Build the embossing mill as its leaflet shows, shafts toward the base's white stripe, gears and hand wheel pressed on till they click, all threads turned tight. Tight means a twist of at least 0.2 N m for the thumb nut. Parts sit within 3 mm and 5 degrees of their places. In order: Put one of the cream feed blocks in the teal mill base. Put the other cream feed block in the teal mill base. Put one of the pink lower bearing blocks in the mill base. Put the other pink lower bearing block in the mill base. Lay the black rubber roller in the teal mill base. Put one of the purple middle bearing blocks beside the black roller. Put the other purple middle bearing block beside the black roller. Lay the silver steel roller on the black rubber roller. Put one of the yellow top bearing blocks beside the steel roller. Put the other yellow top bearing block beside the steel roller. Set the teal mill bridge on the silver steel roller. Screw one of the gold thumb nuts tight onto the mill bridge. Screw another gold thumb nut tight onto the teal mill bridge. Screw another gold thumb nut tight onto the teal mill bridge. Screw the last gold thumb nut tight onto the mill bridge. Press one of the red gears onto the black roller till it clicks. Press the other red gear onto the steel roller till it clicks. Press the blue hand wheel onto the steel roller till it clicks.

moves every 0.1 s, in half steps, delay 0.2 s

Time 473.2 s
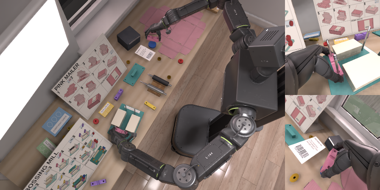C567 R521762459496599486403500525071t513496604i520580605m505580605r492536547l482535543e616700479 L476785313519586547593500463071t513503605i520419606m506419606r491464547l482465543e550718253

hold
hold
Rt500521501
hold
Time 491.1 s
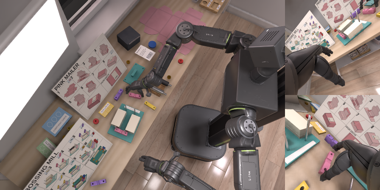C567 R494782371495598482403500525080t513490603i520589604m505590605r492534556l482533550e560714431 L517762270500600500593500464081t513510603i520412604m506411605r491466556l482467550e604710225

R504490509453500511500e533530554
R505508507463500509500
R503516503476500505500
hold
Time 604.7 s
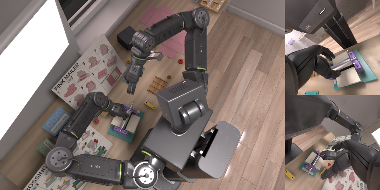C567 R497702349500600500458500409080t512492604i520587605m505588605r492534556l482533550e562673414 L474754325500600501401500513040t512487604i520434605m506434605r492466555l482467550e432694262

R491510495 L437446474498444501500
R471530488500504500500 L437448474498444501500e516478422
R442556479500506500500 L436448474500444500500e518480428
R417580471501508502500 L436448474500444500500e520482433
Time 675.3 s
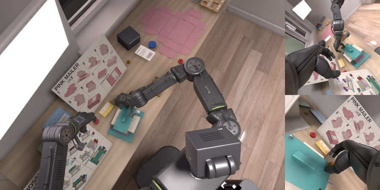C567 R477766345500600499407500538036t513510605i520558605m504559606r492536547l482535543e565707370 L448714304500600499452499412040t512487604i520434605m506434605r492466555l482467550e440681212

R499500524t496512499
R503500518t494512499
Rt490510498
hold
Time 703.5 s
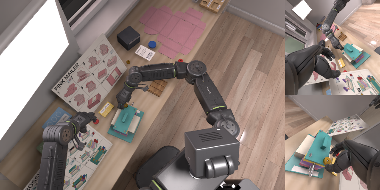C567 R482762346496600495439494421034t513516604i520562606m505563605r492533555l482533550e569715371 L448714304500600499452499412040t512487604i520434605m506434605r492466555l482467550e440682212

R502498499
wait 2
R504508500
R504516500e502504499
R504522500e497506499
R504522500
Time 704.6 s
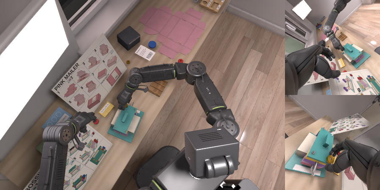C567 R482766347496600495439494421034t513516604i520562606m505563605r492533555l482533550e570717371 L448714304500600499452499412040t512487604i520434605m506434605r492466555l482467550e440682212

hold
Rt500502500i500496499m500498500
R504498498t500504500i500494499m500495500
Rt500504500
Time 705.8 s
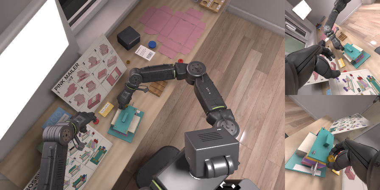C567 R482767347496600495439494421022t513524605i520559605m505559606r492533555l482533550e570717371 L448714304500600499452499412040t512487604i520434605m506434605r492466555l482467550e440682212

Rt501515495i499492498
Rt502518493i499491498m499489496l501500498
Rt502522491i499490497m500488495r500500498l500500498
Rt503523490i499489497m500487495r500500498
Rt503524490i498488497m500486495r500500498l500500498
Rr500500498
Ri498488496r500500498l501501498
Rt503526489m500486494r500501498
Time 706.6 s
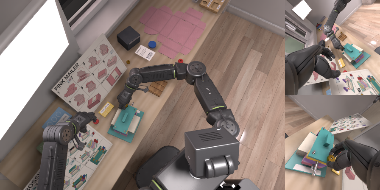C567 R483767347496600495439494421016t513526604i520556605m504556605r492533550l482533546e570717371 L448714304500600499452499412040t512487604i520434605m506434605r492466555l482467550e440682212

Rt504529486i498486495m500484493l500501499
R502498499502502499500t503527488i498487496m500485494l500501499
R502498499503512501500t503524490i498489497m501487495r499501499
R501498497501526502500t503527488i498487496m501485494l500501499
R501498497501534502500t503526489i498488496m500486494
R501498497500538500500t503524490i498489496m499487494r500501499
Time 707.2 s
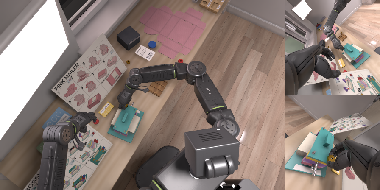C567 R482767347497600496437495422016t512526604i520555605m504555605r492534548l482534544e570716371 L448714304500600499452499412040t512487604i520434605m506434605r492466555l482467550e440682212

R501498497500538500500t505525489m499486494
R499498498498538501500t506526489i498488496r500501499e517478506
R500498500499526503500
Rt509530486i498487496m499485493r500501500
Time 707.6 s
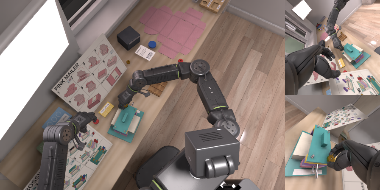C567 R482767346496600497422495438016t509526604i520555605m505555605r492535547l482535543e574714372 L448714304500600499452499412040t512487604i520434605m506434605r492466555l482467550e440682212

Rt510533483i497485494m499483491
Rt511534482m499482491
Ri497484494
R501498497500502500500t511534482
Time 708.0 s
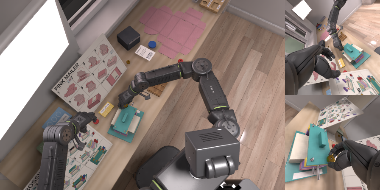C567 R482767346494600497416493447015t508526604i520554605m505555605r492536547l482535543e576712373 L448714304500600499452499412040t512487604i520434605m506434605r492466555l482467550e440682212

R500498500502512499500
R500498500502520499500
R500498500500518500500
Rt513534482m500483492
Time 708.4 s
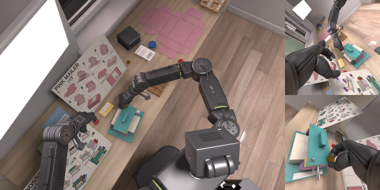C567 R482767346494600497414494449015t509526604i519554605m504554605r492536547l482535543e576712373 L448714304500600499452499412040t512487604i520434605m506434605r492466555l482467550e440682212

hold
hold
R501498497500512500500
R501498497500522500500
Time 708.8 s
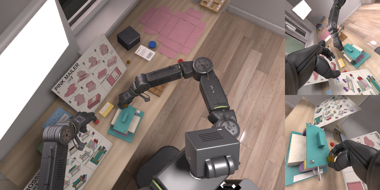C567 R482767346494600497411494455015t508526604i520554605m505554605r492536547l482535543e576711373 L448714304500600499452499412040t512487604i520434605m506434605r492466555l482467550e440682212

R501498497500520500500t515534481
hold
R500498500
hold
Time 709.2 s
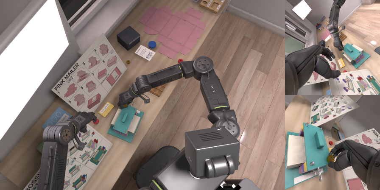C567 R482767346494600498407494463015t507526603i520554605m505555605r492536547l482535543e577709373 L448714304500600499452499412040t512487604i520434605m506434605r492466555l482467550e440682212

Rt517535481
Rt514527488i498488496m500487494
Rt505510498i499496499m500495499
Rt500499500i500501500m499500500
Rm499501500
Rt501499500i500502500m500502500
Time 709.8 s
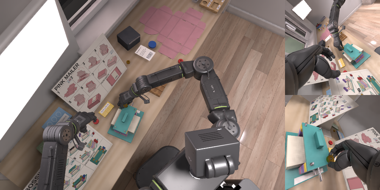C567 R482767346494600498407494464016t508526604i520554605m505555605r492536547l482535543e577709373 L448714304500600499452499412040t512487604i520434605m506434605r492466555l482467550e440682212

Rt501499500i500502500m500503500
Rt502494500i500506500m500506500r500499501l500499501
Rt504491500i500508500m500506500l501498502
Rt504493500i500506500r500498505l500499504
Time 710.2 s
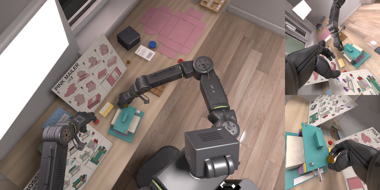C567 R482766347494600498407494464022t507523604i520557605m505558605r492536547l482535543e577709373 L448714304500600499452499412040t512487604i520434605m506434605r492466555l482467550e440682212

Rt503497500i500501500r500499503l500499503
Rm501500500r500499506
Rl500500501
Rt501501501l500500501
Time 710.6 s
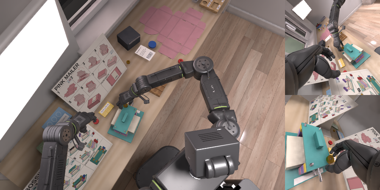C567 R482766346494600498407494465035t511515604i520563605m505563605r492534551l482533547e577709373 L448714304500600499452499412040t512487604i520434605m506434605r492466555l482467550e440682212

Rl500500501
Rr500500501l500500501
Rl500500501
R504494498t500498500i500503501m500502500l500500501
R507468501t500497500m500503500l501500502
R515446511502502499500
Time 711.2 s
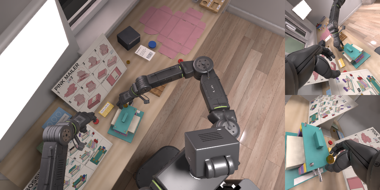C567 R482767346494600498407494465033t512516605i520562605m506563605r492534555l482533548e577709373 L448714304500600499452499412040t512487604i520434605m506434605r492466555l482467550e440682212

R546456539502510499500i500501500e552474507
R583484570501518497500e590484509
R610514594499522498500e617502506
R620530602499524498500e622512498
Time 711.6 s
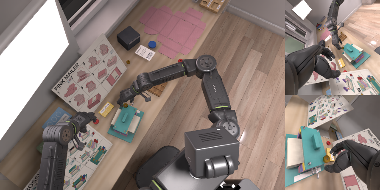C567 R485760349494600499406494466039t512514605i520565606m506565605r492534556l482533550e581706374 L448714304500600499452499412040t512487604i520434605m506434605r492466555l482467550e440682212

R621540606498526496500
R621542606500526496500
R619542607500526496500
R620540604500526496500
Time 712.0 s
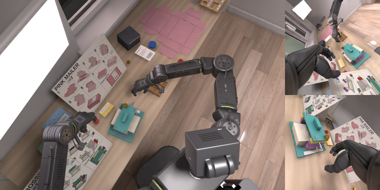C567 R505764366495600499402495480039t512513605i520566606m506565605r492534556l482533550e602707374 L448714304500600499452499412040t512487604i520434605m506434605r492466555l482467550e440682212

R620540604500528496500e579508472
R620540604502526495500e569504472
R618540603502526495500e555502475
R610538595500524496500
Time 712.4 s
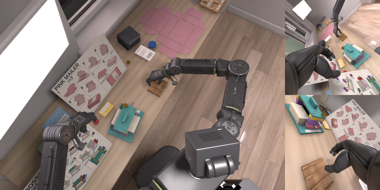C567 R526771385497600499400497497039t512513605i520566606m506565605r492534556l482533550e620710369 L448714304500600499452499412040t512487604i520434605m506434605r492466555l482467550e440682212

R587540575501520497500
R560540551501514497500
R530528527
hold
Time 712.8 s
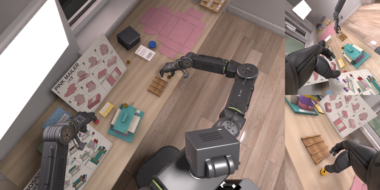C567 R545779402499600500401499511039t512513605i520566606m506565605r492534556l482533550e628711365 L448714304500600499452499412040t512487604i520434605m506434605r492466555l482467550e440682212

R502502499
hold
R501498497
hold
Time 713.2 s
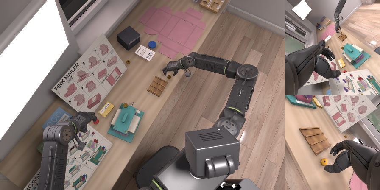C567 R549783406500600500401500514039t512513605i520566606m506565605r492534556l482533550e629712365 L448714304500600499452499412040t512487604i520434605m506434605r492466555l482467550e440682212

hold
R499498498
R497498497
hold
R499498498
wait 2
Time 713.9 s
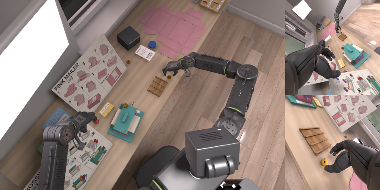C567 R549783406500600500401500514039t512513605i520566606m506565605r492534556l482533550e629712365 L448714304500600499452499412040t512487604i520434605m506434605r492466555l482467550e440682212

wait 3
R503512497
R504526498
R504534498
R504534498500502500500
R501530497
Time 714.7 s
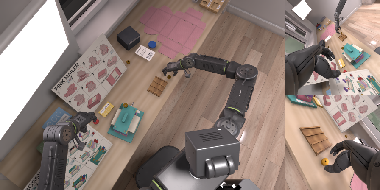C567 R549784406500600500401500514039t512513605i520566606m506565605r492534556l482533550e628712365 L448714304500600499452499412040t512487604i520434605m506434605r492466555l482467550e440682212

R501528497
hold
R501508497
hold
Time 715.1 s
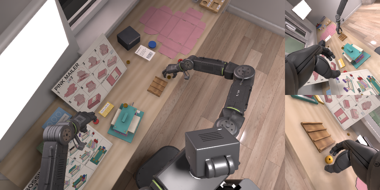C567 R549790406500600500401500515039t512513605i520566606m506565605r492534556l482533550e627714366 L448714304500600499452499412040t512487604i520434605m506434605r492466555l482467550e440682212

hold
hold
Rt500506500i500494500m500495500
hold
Rt500506500i500494500m500495500
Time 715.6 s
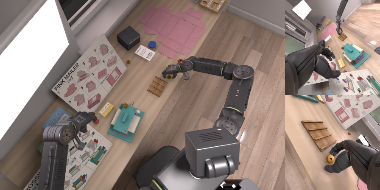C567 R549792406500600500401500515039t512513605i520566606m506565605r492534556l482533550e627715366 L448714304500600499452499412040t512487604i520434605m506434605r492466555l482467550e440682212

Rt500506500i500493500m500494500
Rt500506500i500493500m500495500
Rt500506500i500493500m500494500
Ri500497500m500494500
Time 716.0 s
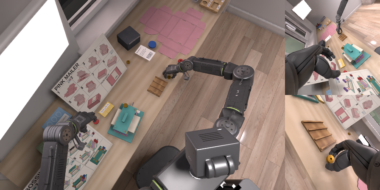C567 R549792406500600500401500515026t512520605i520558606m506559605r492534556l482533550e627715366 L448714304500600499452499412040t512487604i520434605m506434605r492466555l482467550e440682212

Rt500501499m500494500
Rt501509498i499494498m500498499
Rt502520494i498489497m499494497r500500498l500500498
Rt503524492i498488496m499492496
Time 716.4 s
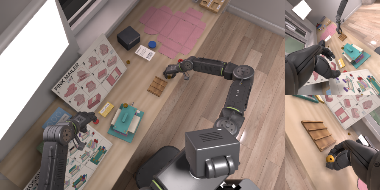C567 R549791406500600500401500515019t512522605i520554606m506553606r492534556l482533550e627715366 L448714304500600499452499412040t512487604i520434605m506434605r492466555l482467550e440682212

Ri498488496r500500497
Ri498487495m500491496l500500498
Rt503522492i498486495r500500498
Rt503523492r500500498l501500498
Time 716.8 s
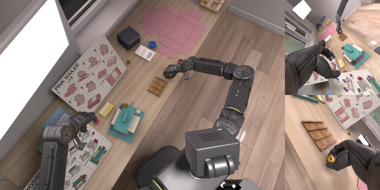C567 R549792406500600500401500515016t512524605i520554606m505553605r492534554l482533548e627715366 L448714304500600499452499412040t512487604i520434605m506434605r492466555l482467550e440682212

Rr500500498l501501498
Rt504524491r500500498
Rm499490495r500500498l500500498
R501486497r500500498l500500498
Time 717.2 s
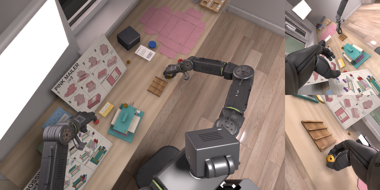C567 R549792406500600500401500515016t511524605i521553606m505553605r492534551l483533546e627715366 L448714304500600499452499412040t512487604i520434605m506434605r492466555l482467550e440682212

R499462498
R487440484500496500500
R465432456500488500500t505524491i497486495m500491496r500501499l500501499
R441436425500480500500
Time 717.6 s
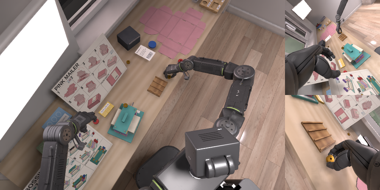C567 R549789406500600500401500515016t511524605i521553606m505552605r492534549l482534544e627714365 L448714304500600499452499412040t512487604i520434605m506434605r492466555l482467550e440682212

R423442402500474500500t505527489i496484494m500490495e479480513
R412446389498472501500t505529488i496483494m499489495r499501499
R409448384498470501500
R408450382498470501500
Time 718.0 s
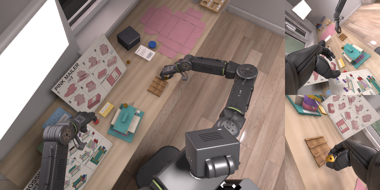C567 R540778395500600501400500505016t512524605i521553606m505552605r492534548l482535543e627711366 L448714304500600499452499412040t512487604i520434605m506434605r492466555l482467550e440682212

R408450382500470500500t504528488i497482493r500501500
R408450382500470500500e419484529
R409450384498470501500e407480527
R409450384498470501500e401476523
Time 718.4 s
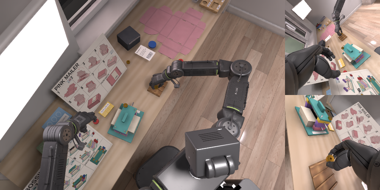C567 R524769375500600501401500487016t513525605i520554606m504552605r491535547l482535543e618709370 L448714304500600499452499412040t512487604i520434605m506434605r492466555l482467550e440682212

R410452381498470501500
R411456378498470501500
R416462374498470501500
R423474369500470500500t503527489e379484495
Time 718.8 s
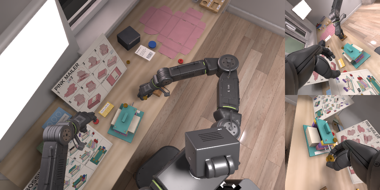C567 R507761354500600500405500469015t513525605i520554606m504552605r492536547l482535543e601705374 L448714304499600499452499412040t512487604i520434605m506434605r492466555l482467550e440682212

R428482365501470502500e375488486
R433492363499470503500e376494477
R438500365499470503500e376500466
R453518390498476501500e398510466
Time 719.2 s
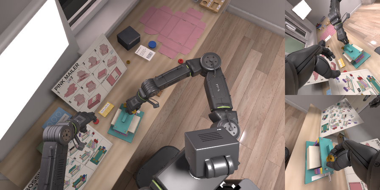C567 R493756332501600501412501452016t512525605i520554606m504552605r492536547l482535543e579702374 L448714304500600499452499412040t512487604i520434605m506434605r492466555l482467550e440682212

R469536429
R486538467499494503500
R499528487
R504510498t502527489
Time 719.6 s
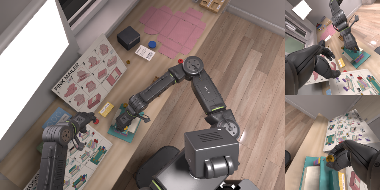C567 R483758312501600500420501439016t512525605i520554606m504552605r492536547l482535543e561702369 L448714304500600499452499412040t512487604i520434605m506434605r492466555l482467550e440682212

hold
hold
hold
hold
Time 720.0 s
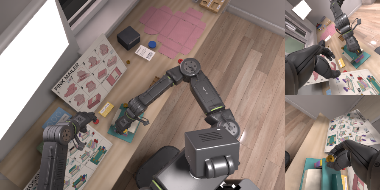C567 R482761310500600500421500439015t511525604i519554606m504552605r492536547l482535543e559705368 L448714304500600499452499412040t512487604i520434605m506434605r492466555l482467550e440682212

hold
R505500502
hold
hold
hold
